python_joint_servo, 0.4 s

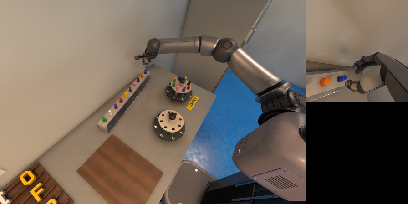R joints 107 23 49 52 -92 -60 74, 691 -232 111, -1 0 -100, 76 -66 -1, 25, tips 13 20 105, 20 58 105, 5 58 105, -8 34 56. Torso joints 770. Base. Camera 304 323 630, 30 -54 -79, -82 -57 8
arm.servo_j([1.865, 0.399, 0.851, 0.911, -1.609, -1.042, 1.300])
arm.gripper.move(0.025)
arm.move_thumb(0.013, 0.020, 0.105)
arm.move_index(0.020, 0.058, 0.105)
arm.move_middle(0.005, 0.058, 0.105)
arm.move_ring(-0.008, 0.034, 0.056)
torso.move(0.770)
base.move(0.000, 0.000, 0.000)

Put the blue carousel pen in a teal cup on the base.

arm.servo_j([1.855, 0.391, 0.853, 0.893, -1.607, -1.032, 1.283])
arm.move_index(0.020, 0.059, 0.106)
arm.move_middle(0.005, 0.058, 0.106)
